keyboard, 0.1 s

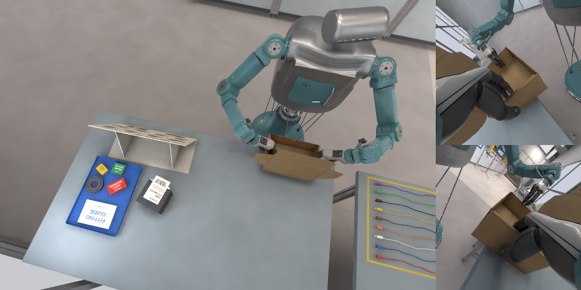R 284 1161 473, 20 98 -5, 94 -20 -27, 19, tips 15 32 123, 20 65 125, 4 66 125. L 537 1102 399, -2 100 -1, 97 2 -25, 33, tips 15 -22 124, 21 -71 125, 4 -69 123. Base. Camera 2056, 3 92 40, 100 -3 0

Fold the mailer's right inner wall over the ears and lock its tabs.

R> w1 l1 x17 index 0 -1 0 L> z2
